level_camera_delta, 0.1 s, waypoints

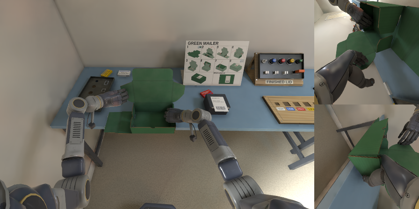R 92 683 492, 7 78 62, -100 5 4, 12, tips 13 37 123, 20 64 124, 4 63 125, -12 62 121, -27 64 109. L -210 560 543, 0 50 87, -100 0 -1, 59, tips 15 -10 124, 21 -83 126, 4 -83 126, -12 -84 121, -28 -86 109. Base. Camera 1503, 0 75 66, 100 0 0

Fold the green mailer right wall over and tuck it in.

R500513498498500500488t503513496i500496499m500497499r500499500l500500500 L502501523500500500501t500500500i500500500m500500500r499500500l500500500 B500499500
